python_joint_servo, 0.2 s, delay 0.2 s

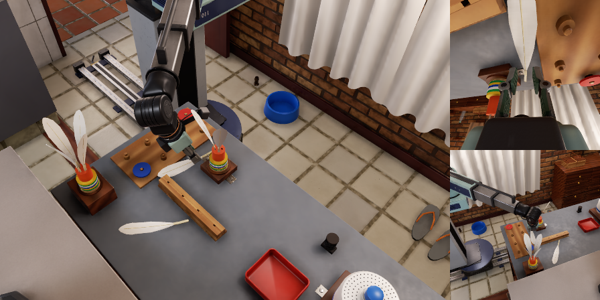R joints 50 86 131 131 18 -99 55, 533 -469 41, 9 36 -93, -97 24 0, 28. Torso joints 693. Base. Camera 1089 -887 915, -45 44 -78, 70 72 1
arm.servo_j([0.874, 1.499, 0.131, 0.131, 0.312, -1.723, 0.955])
arm.gripper.move(0.028)
torso.move(0.693)
base.move(0.000, 0.000, 0.000)

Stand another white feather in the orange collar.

arm.servo_j([0.872, 1.466, 0.131, 0.131, 0.312, -1.696, 0.956])
